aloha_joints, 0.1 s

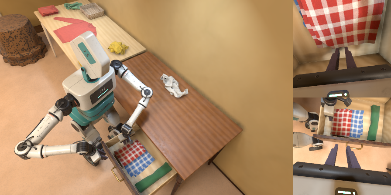R joints 76 82 -78 126 -82 71 -30, 371 -261 873, 10 35 -93, 95 -30 -1, 30. L joints 73 4 -113 86 -99 68 69, 337 -15 644, -12 4 -99, -29 -96 0, 20. Torso joints 304. Base. Camera 876 -538 2118, -36 53 -77, 80 60 3
[1.272, 0.075, -1.974, 1.501, -1.735, 1.184, 1.206, 0.16, 1.326, 1.426, -1.367, 2.192, -1.425, 1.234, -0.532, 0.24, 0.304, 0.000, 0.000, 0.000]

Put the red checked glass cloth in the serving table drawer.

[1.280, 0.081, -1.984, 1.524, -1.774, 1.168, 1.238, 0.21, 1.326, 1.426, -1.367, 2.192, -1.425, 1.234, -0.532, 0.24, 0.304, 0.000, 0.000, 0.000]
